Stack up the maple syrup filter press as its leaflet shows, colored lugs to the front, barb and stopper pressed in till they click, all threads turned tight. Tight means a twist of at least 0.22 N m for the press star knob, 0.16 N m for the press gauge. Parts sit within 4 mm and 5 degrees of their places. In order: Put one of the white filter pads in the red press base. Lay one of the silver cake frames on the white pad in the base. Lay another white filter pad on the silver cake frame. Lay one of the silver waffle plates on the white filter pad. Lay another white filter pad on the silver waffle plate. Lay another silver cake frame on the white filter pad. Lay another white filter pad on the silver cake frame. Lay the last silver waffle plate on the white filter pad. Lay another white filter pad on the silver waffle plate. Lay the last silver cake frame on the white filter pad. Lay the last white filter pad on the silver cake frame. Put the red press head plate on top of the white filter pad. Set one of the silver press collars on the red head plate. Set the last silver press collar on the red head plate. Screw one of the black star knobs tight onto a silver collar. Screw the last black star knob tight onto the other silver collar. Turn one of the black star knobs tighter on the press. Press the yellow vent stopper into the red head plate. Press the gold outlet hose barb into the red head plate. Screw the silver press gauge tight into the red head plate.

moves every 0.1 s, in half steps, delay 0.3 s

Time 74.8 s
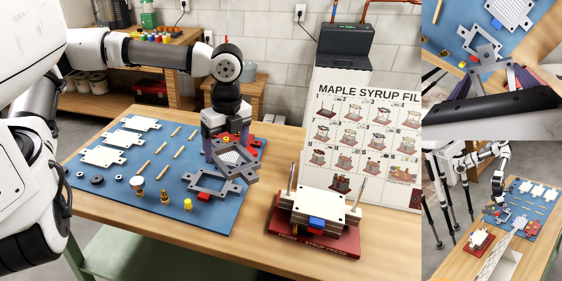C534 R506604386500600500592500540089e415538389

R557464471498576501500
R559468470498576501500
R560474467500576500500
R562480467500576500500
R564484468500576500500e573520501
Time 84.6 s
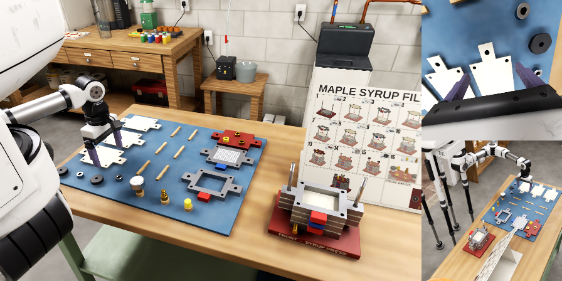C534 R413635428500600499462500408099e359576356

hold
R500500500500500500481
hold
hold
hold
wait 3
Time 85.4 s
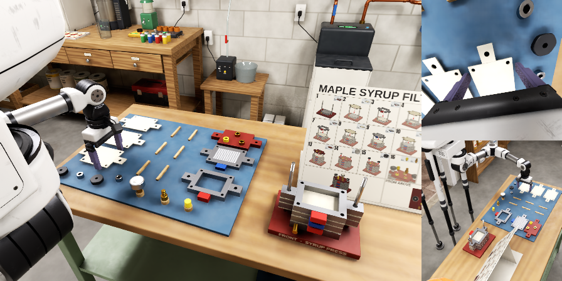C534 R413637428500600499462499408093e360577356

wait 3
R500478500
R502452499
R509424496
R524414489
R552422475
R578440463500500500500e516474524
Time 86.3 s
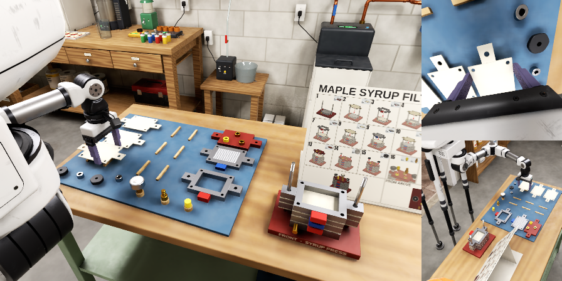C534 R413631428500600500462500408089e359575356

R596458455e519488531
R602468454
R604472453
R604474453
R604474453
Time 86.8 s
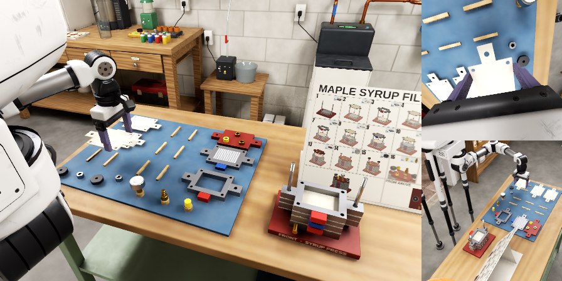C534 R430615420500600500462500408089e362567360

R603474451
R603472451502500499500
R603472451
R604472453
R604474453499500498500
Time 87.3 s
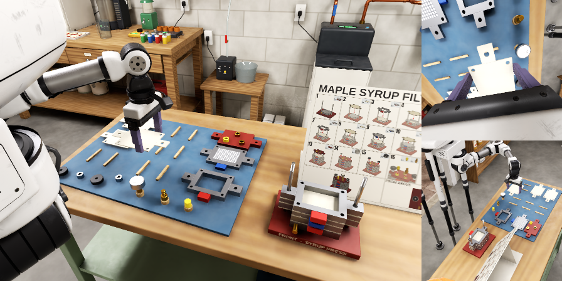C534 R455608408499600500462499408089e372562372

R602474454
R603474451
R603472451e592480541
R603472451
R601474452
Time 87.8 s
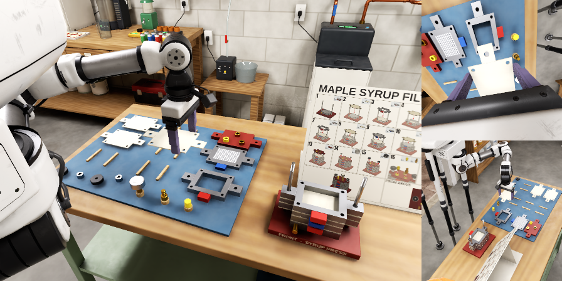C534 R481601396499600500462500407089e391555384

R603474451
R603476451
R605480451
R605484451
R605488451
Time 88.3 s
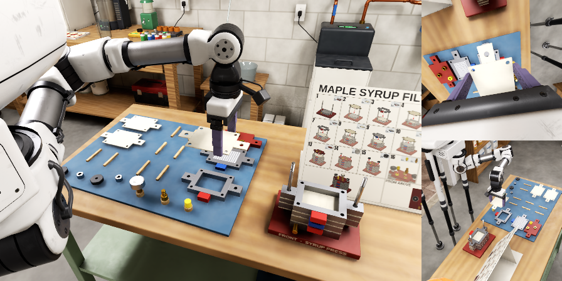C534 R507595383499600500462500407089e416549392

R603492451
R605494451
R605498451
R605498451
R598500454
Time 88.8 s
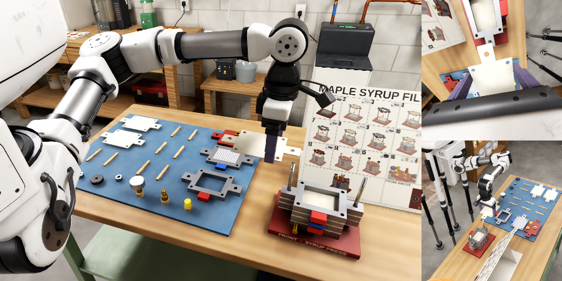C534 R533591371499600500462499407089e444544393

R590502457
R572508466501500497500
R556514474
R534522484
R522526490
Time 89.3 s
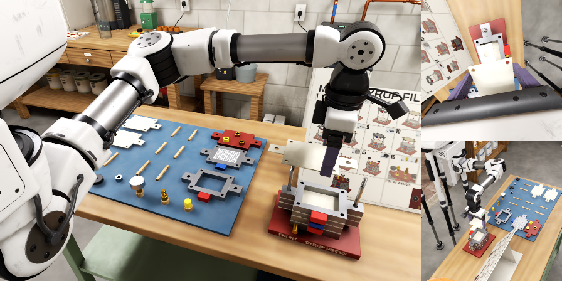C534 R558591360499600500462499407089e470543385

R509518496
R504508498
hold
hold
hold
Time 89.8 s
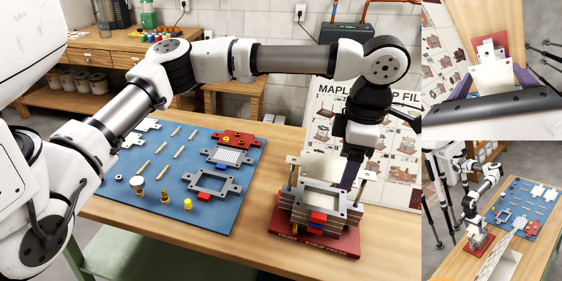C534 R565596356500600500462500407089e479545381

R500504500
R500508500500502500500
R500510500
R500508500
R500506500
R498506501
hold
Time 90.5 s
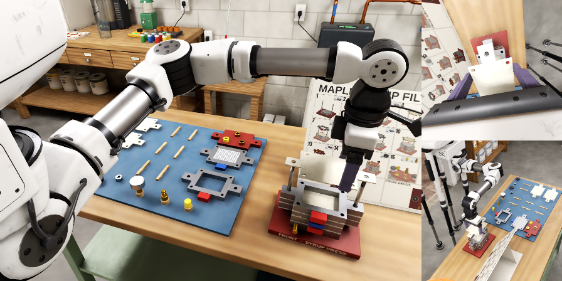C534 R565598356500600500461500408089e479546382

R500502500
hold
hold
hold
R499520503
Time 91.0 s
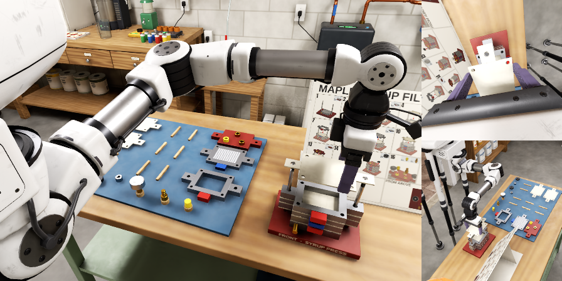C534 R564599356500600500461500408089e478546382

R499540503
R499564503
R500572500
R500568500
R500554500
R500538500e502528504
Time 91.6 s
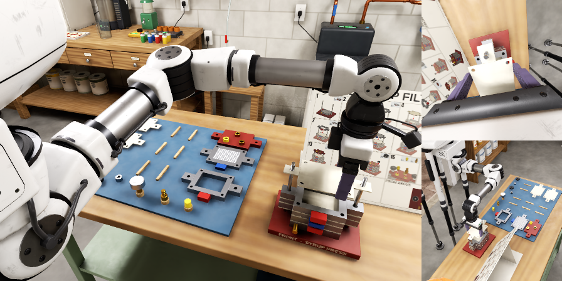C534 R564605356500600500461500408089e479549383

R500526500e497518504
R501514502e501512502
Re500502500
hold
hold
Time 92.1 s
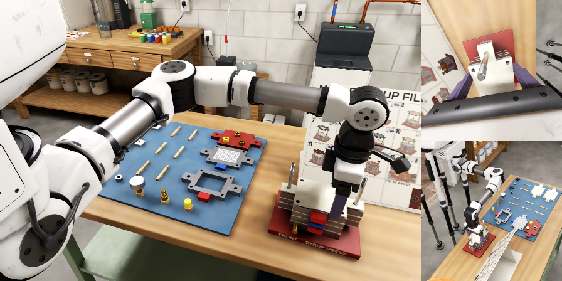C534 R564618356500600500461500408089e479557384

hold
R500500500500500500500
hold
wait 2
R500502500500500500511
hold
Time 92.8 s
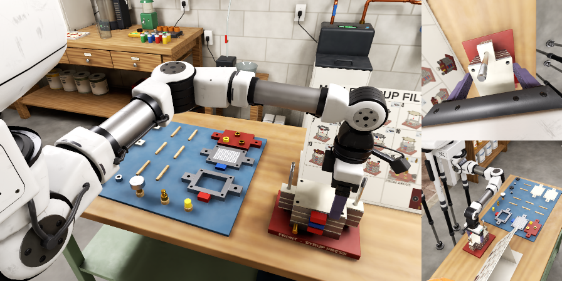C534 R564618356500600499461499408089e479557384

hold
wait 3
R500490500
R500472500502500499500
R501446502
R498418501
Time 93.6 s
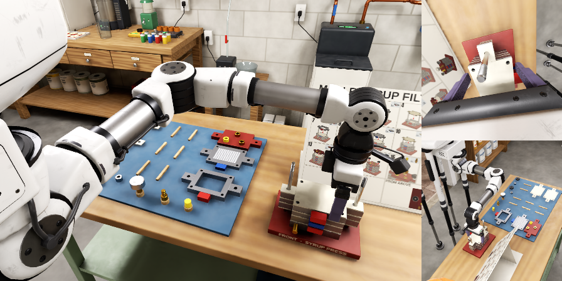C534 R564618356500600499461499408100e479557384

R493400508
R479398525
R463416548
R444448573
R433480587
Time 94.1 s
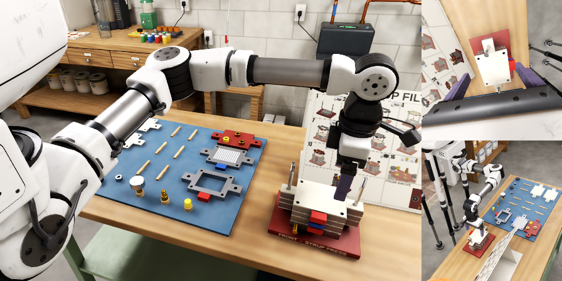C534 R564601358500600500461500408100e478549383

R430504595
R430516595
R429526593499498503500
R430532590
R432540590
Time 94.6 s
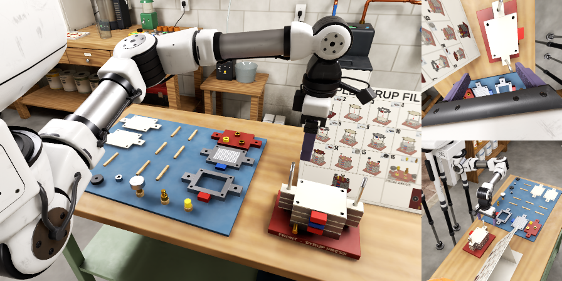C534 R547593379501600500461500408100e458545390

R433548587
R434554584
R437558583
R439562582
R441564576
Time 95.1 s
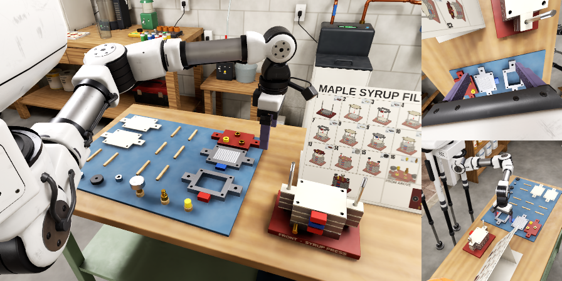C534 R532602399500600499462499408100e444549394

R447566567
R458564553
R476556533e486534502
R487540515e492528502
R497520504
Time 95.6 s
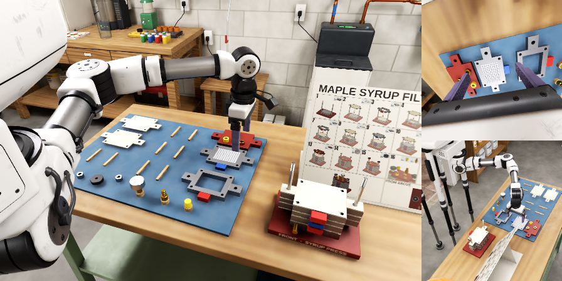C534 R517618418500600499462499408100e431558396

hold
hold
hold
R498518496
R498534490
R498542490
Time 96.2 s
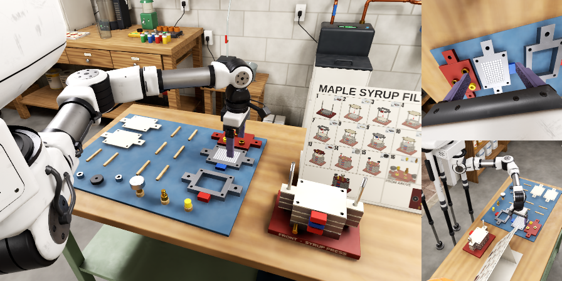C534 R515625421500600500462500408100e429563396

R499538494
R499532498
R500526500
R501518502
R502510504
